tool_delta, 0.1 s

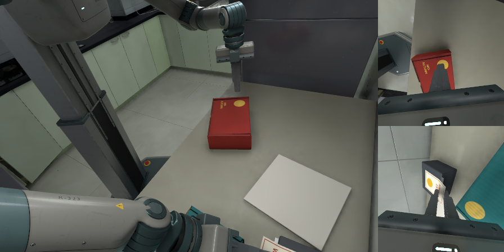R 61 497 145, 74 67 -2, -62 70 34, 16. L 112 453 720, 2 100 -7, 98 -3 -19, 0. Base. Camera 585, -12 65 76, 98 18 0

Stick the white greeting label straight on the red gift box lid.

R498480495500500500499 L500501501500500500500 B500500500
